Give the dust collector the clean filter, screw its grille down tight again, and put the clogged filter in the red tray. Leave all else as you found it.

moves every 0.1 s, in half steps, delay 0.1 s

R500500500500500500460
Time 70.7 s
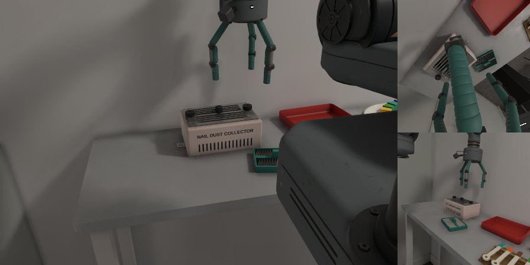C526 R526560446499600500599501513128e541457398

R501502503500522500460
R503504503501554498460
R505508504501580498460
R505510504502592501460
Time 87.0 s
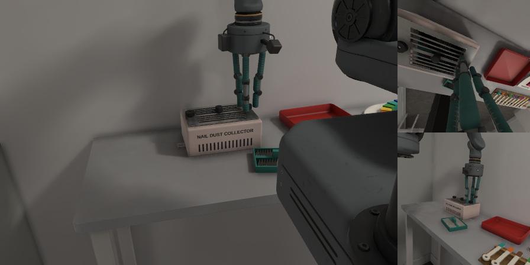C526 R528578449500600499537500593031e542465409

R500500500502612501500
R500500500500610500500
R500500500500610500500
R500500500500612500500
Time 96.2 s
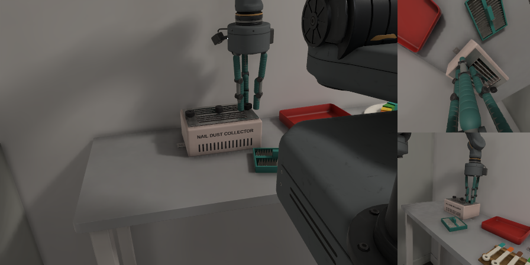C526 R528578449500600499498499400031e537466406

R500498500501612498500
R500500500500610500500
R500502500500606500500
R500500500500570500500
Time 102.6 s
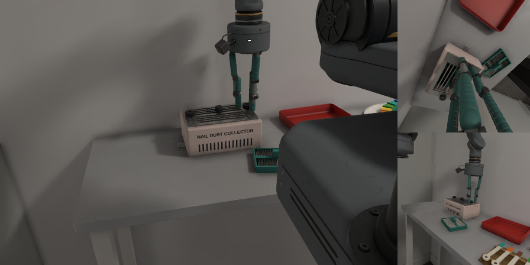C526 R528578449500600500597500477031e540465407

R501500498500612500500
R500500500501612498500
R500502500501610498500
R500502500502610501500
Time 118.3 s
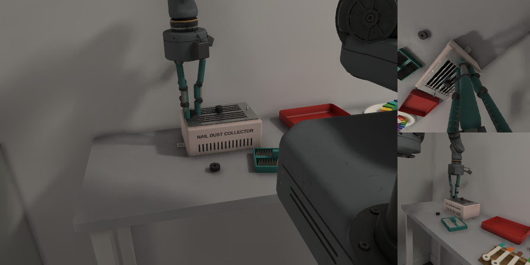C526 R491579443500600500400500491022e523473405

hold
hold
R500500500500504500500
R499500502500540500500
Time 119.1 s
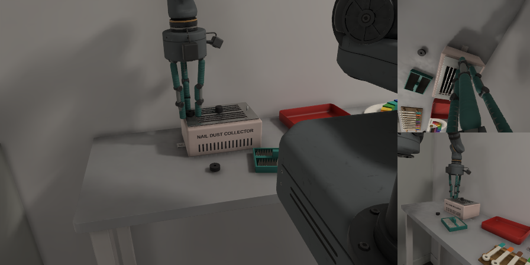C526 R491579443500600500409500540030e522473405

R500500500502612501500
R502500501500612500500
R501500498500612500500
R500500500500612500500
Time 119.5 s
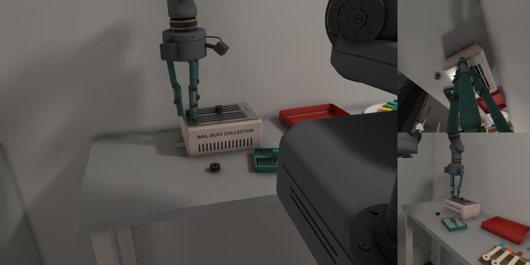C526 R491579443500600500469500595030e521472405

R498500499500610500500
R500500500500610500500
R500500500500612500500
R500500500502612501500
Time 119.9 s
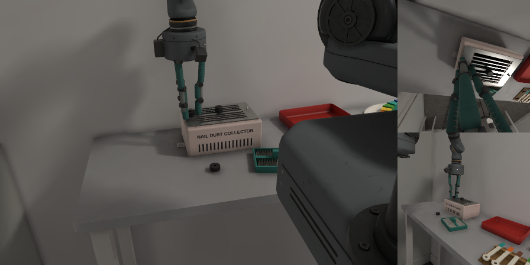C526 R491579443500600500550500587030e520472404

R500500500502610501500
R501500498500610500500
R501500498500612500500
R500500500500612500500
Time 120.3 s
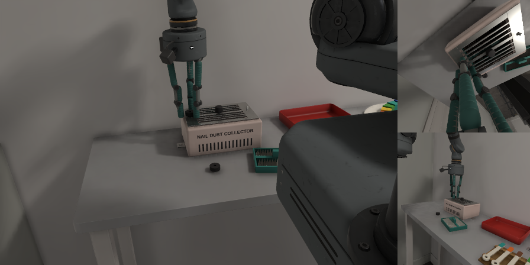C526 R491579443500600500598500521030e518471404

R500498500502610501500
R500498500502610501500
R500500500500612500500
R500502500500612500500
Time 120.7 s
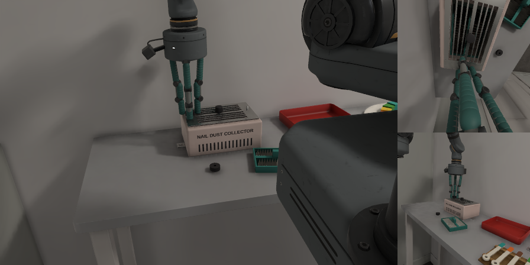C526 R491579443500600500581500442030e517471402

R500500500500610500500
R500500500500610500500
R500500500503612499500
R500500500503612499500
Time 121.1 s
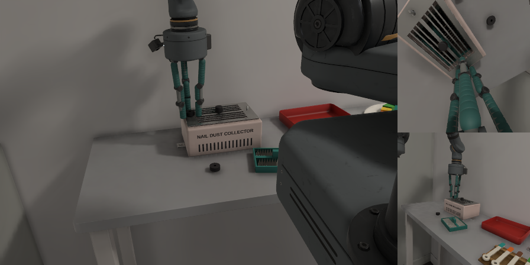C526 R491579443499600499511500401030e516471402

R500500500500608500500
R500500500500572500500
R500500500500530500500
hold
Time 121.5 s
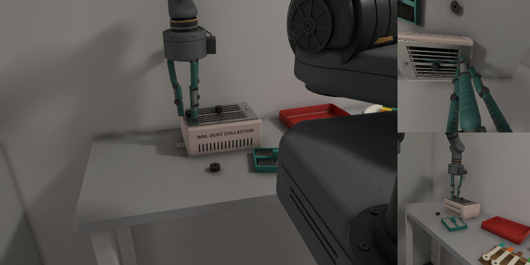C526 R491579443500600500443500418030e514472400

R502500501500500500489
hold
hold
hold
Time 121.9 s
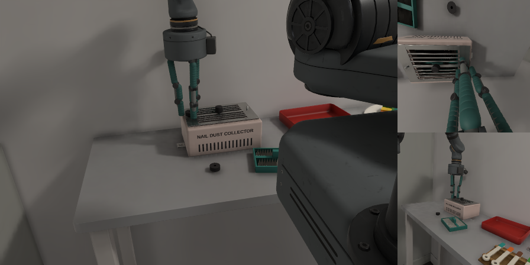C526 R491579443500600500440500420026e514472400

hold
hold
R500500500500496500496
R500500500500462500500
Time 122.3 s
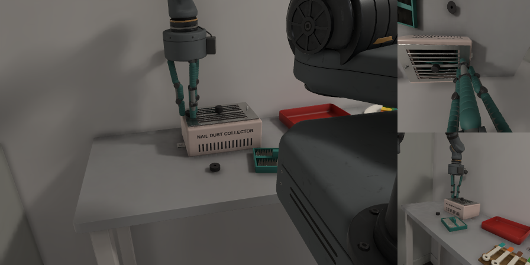C526 R491579443500600500440500420023e514472400

R500500500500418500500
R500500500500394500500
R500500500500390500500
R500500500501390498500
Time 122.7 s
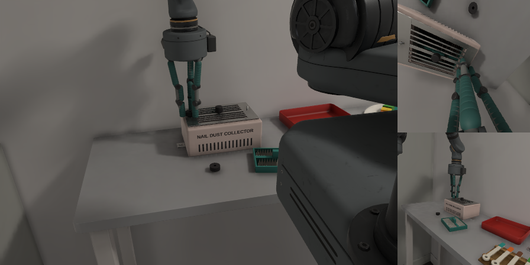C526 R491579443500600500487500401023e515471401

R500498500501390498500
R500498500498388499500
R500498500498388499500
R500498500500388500500
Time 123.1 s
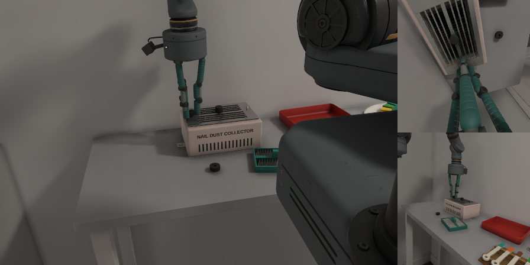C526 R491579443500600500565500424023e517471402

R502498501500390500500
R502498501500390500500
R502498501500388500500
R502498501500388500500
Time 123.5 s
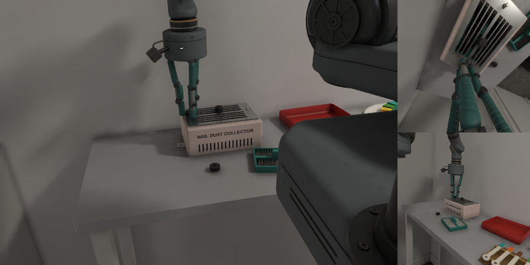C526 R491579443500600500600500497023e518471403

R499498502501390498500
R499498502499390497500
R499498502499388497500
R499498502500388500500
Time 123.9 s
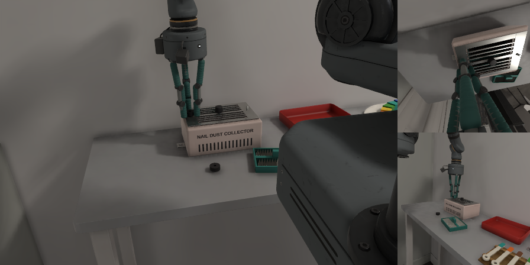C526 R491579443500600500570500572023e520471404

R499498502500388500500
R499496502500388500500
R499496502500388500500
R499496502500390500500
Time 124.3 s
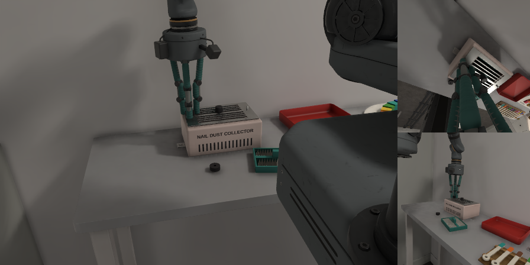C526 R491579443500600500493500600023e521472405

R499496502500390500500
R499496502500388500500
R499496502501388498500
R499496502501388498500
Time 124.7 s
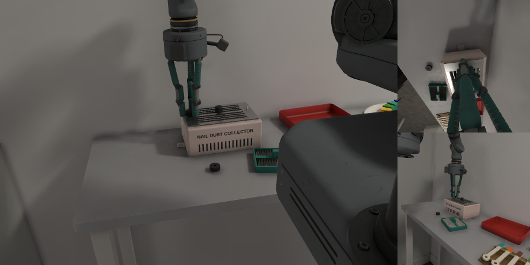C526 R491579443500600500421500562023e523472405

R499496502500392500500
R499496502500426500500
R499496502500470500500
hold
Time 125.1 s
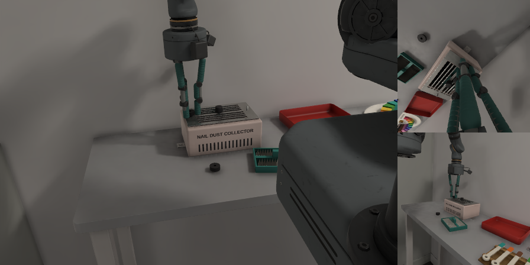C526 R491579443500600500400500494023e523473405

hold
R500500500500500500500
hold
hold
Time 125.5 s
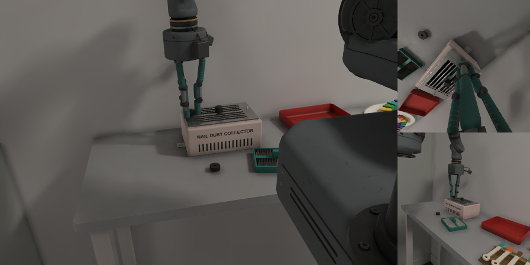C526 R491579443500600500400500491023e523473405

hold
R500500500500500500510
R500500500500500500508
hold
hold
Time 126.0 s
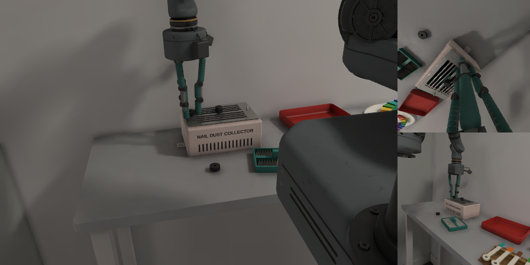C526 R491579443500600500400500491030e523473405

R500500500500502500500
R500500500500530500500
R500498500500574500500
R500496500500602500500
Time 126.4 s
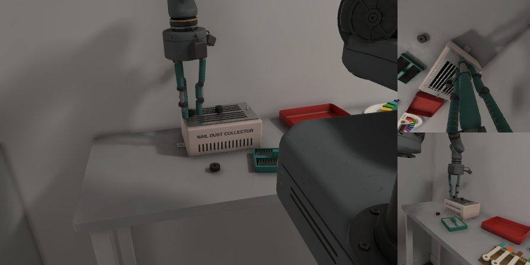C526 R491579443500600500400500508031e523473405

R498498499500610500500
R500500500500612500500
R500502500502612501500
R500500500502612501500
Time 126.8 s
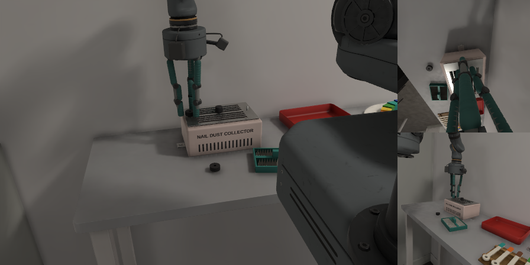C526 R491578443500600500438500578031e522472405

R500500500500612500500
R501500498500610500500
R500502500500610500500
R500500500500612500500
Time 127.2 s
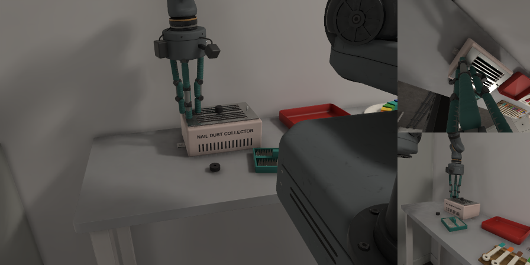C526 R491578443500600500516500599031e521472405

R500500500502612501500
R500500500502610501500
R500500500500610500500
R500500500500612500500
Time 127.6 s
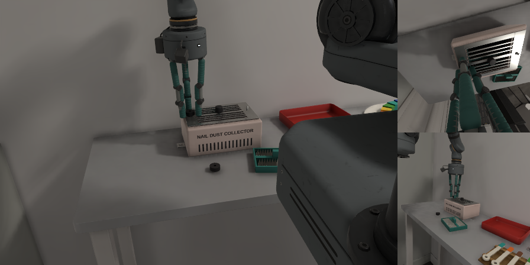C526 R491578443500600500584500554031e520471404

R500500500502612501500
R500500500502610501500
R500500500502610501500
R500500500500612500500
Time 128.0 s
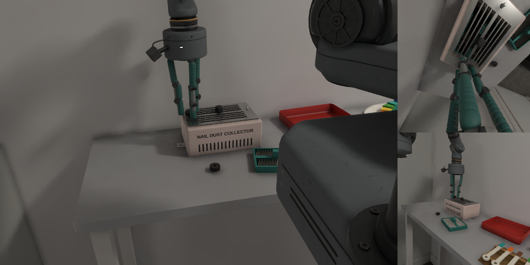C526 R491578443500600500596500474031e518471403

R498500499500612500500
R500500500502610501500
R500500500502610501500
R501500498500612500500
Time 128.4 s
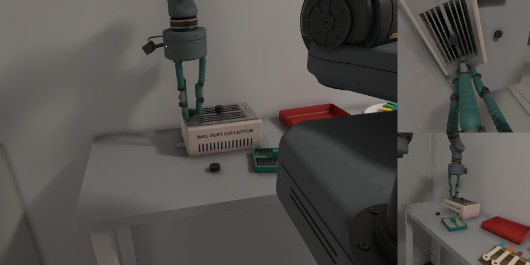C526 R491578443500600500545500411031e517471402

R500502500500612500500
R500502500502610501500
R500500500502610501500
R500498500500582500500
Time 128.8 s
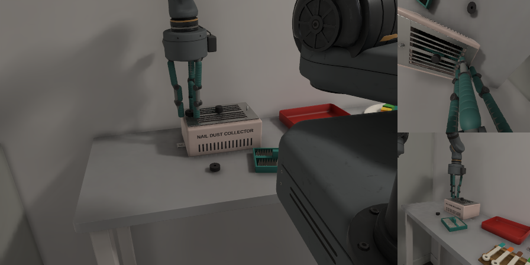C526 R491579443499600500464500407031e516471401

R500500500500538500500
hold
R500500500501500498489
hold
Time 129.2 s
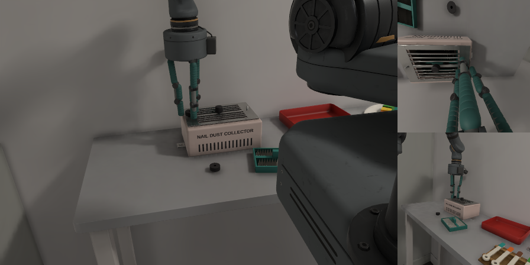C526 R491579443500600500440500420031e515471401

hold
hold
hold
hold
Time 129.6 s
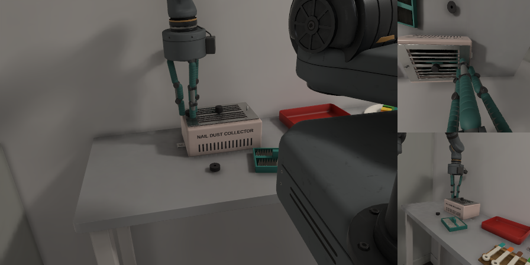C526 R491579443500600501440501420023e515471400

R503500499500500500496
R503500499498470499500
R503500499498426499500
R503500499498398499500
R503500499498388499500
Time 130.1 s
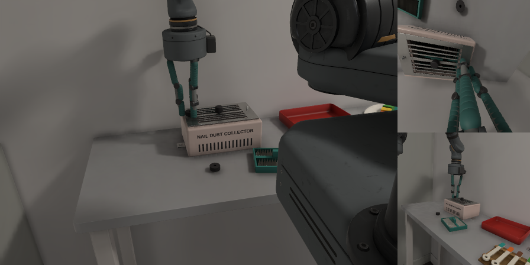C526 R491579443500600500463500407023e515471401

R502500501498388499500
R502498501498388499500
R502498501500388500500
R502498501500388500500
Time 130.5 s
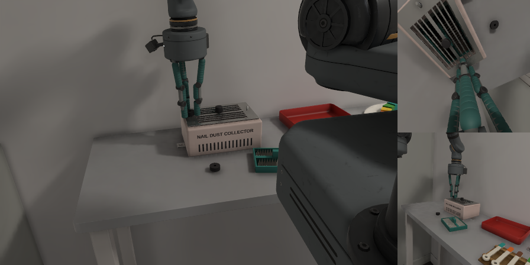C526 R491579443500600500543500410023e517471402

R502498501500388500500
R502498501501388498500
R502498501501388498500
R502498501499388497500
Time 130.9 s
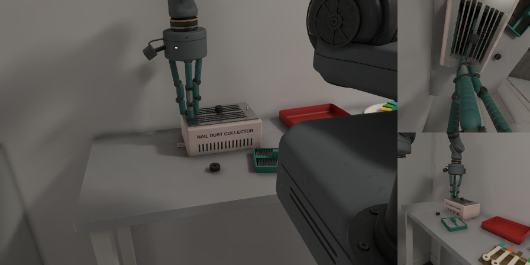C526 R491579443500600500596500472023e518471403

R502498501499388497500
R499498502500388500500
R499498502500388500500
R499498502500388500500
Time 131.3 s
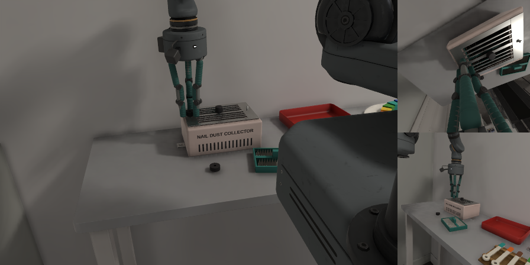C526 R491578443500600500585500553023e520471404

R499498502501390498500
R499496502501390498500
R499496502501388498500
R499496502501388498500
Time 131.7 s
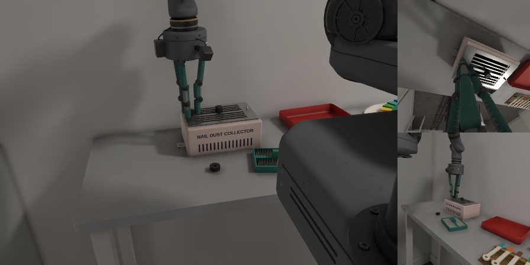C526 R491578443500600500518500598023e521472405

R500496500501388498500
R500496500501388498500
R500496500501388498500
R500496500501390498500
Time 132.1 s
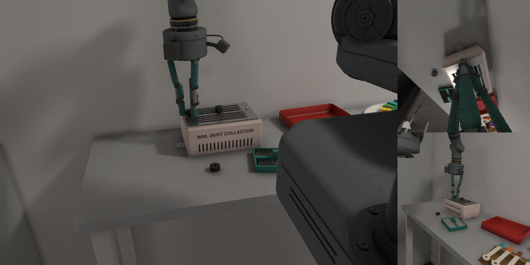C526 R491578443500600500439500579023e523472405

R500496500501390498500
R500496500500388500500
R500496500500416500500
R500496500501462498500
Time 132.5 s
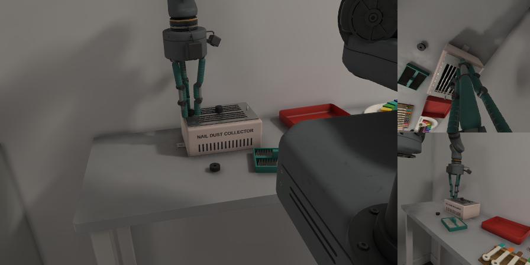C526 R491578443500600500400500508023e524473405

hold
R500496500500500500500
hold
R500496500500502500510
R500496500500502500508
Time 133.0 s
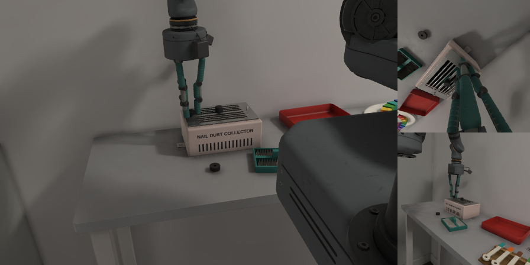C526 R491578443500600500400500491023e524473405

R500496500500500500500
hold
hold
R501502498500530500500
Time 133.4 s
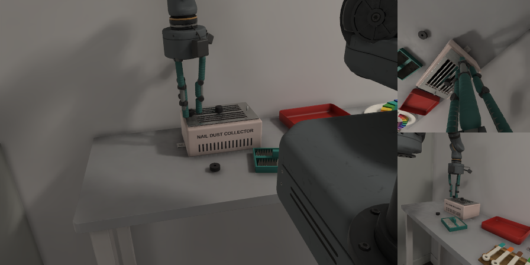C526 R491578443500600500400500492031e524473405

R501500498500574500500
R500500500500602500500
R500500500500610500500
R500502500502612501500
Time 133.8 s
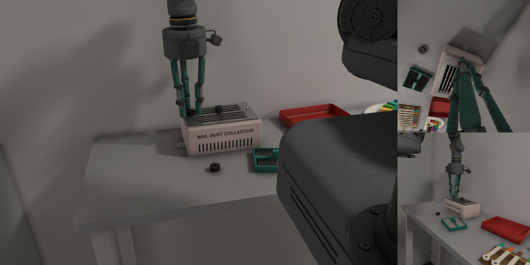C526 R491578443500600500407500537031e523473405

R500500500502612501500
R501500498500610500500
R500500500500610500500
R500502500500612500500
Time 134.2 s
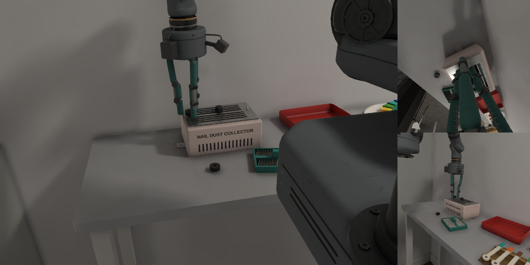C526 R491578443500600500465500594031e522472405

R500500500502612501500
R500500500502610501500
R500500500501610503500
R500500500499612502500
